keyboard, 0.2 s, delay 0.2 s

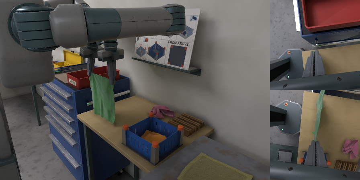R -116 325 972, 1 100 0, 75 0 67, 2. L -268 329 1143, -19 96 21, 74 0 67, 2. Base. Camera 1428, 0 36 93, 100 -1 0

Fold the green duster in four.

R> d9 f14 w4 x2 L> d9 f14 w5 x2
